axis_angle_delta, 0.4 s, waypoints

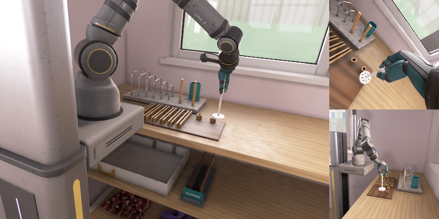R 386 -313 166, 0 0 -100, 100 1 0, 9, tips 13 29 104, 19 52 104, 3 50 102. Base. Camera -440 -418 388, 86 35 -37, 40 -92 6

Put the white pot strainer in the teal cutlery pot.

position: 1.2 0.8 10.6; rotation: 0.29 0.62 -0.72 0.7; gripper: 0.0; thumb: 0.0 0.5 -0.1; index: -0.1 -0.2 0.0; middle: 0.0 -0.2 -0.1
base: 0.0 0.0 0.0
